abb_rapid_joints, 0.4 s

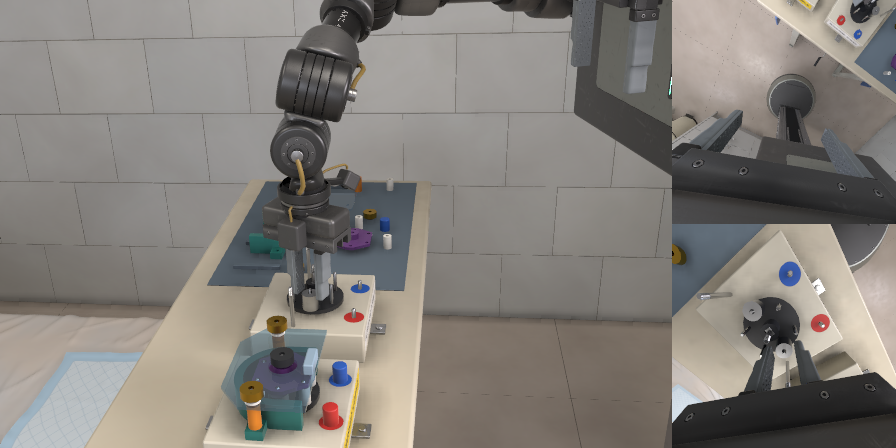R joints 97 -4 -118 70 -65 15 116, 573 -27 85, 0 -1 -100, -76 65 -1, 29. L joints 143 27 -83 144 -59 51 -135, 256 142 403, 0 0 -100, 0 -100 0, 110. Torso joints 829. Base. Camera 684 932 623, -14 -90 -42, -98 18 -4
T_ROB_R: MoveAbsJ [96.7,-3.6,-118.4,70.4,-65.0,15.3,116.2], vmax, fine, tool0;
T_ROB_R: g_MoveTo 28.8;
T_ROB_L: MoveAbsJ [143.4,26.9,-82.7,144.0,-59.4,50.7,-134.9], vmax, fine, tool0;
T_ROB_L: g_MoveTo 110.0;
Set_torso [828.7];
Set_base [0.0,0.0,0.0];

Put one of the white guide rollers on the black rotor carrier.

T_ROB_R: MoveAbsJ [102.5,1.3,-117.4,80.8,-65.2,16.2,113.1], vmax, fine, tool0;
T_ROB_R: g_MoveTo 22.8;
T_ROB_L: MoveAbsJ [143.5,26.8,-82.7,143.7,-59.5,50.8,-135.0], vmax, fine, tool0;
Set_torso [827.7];
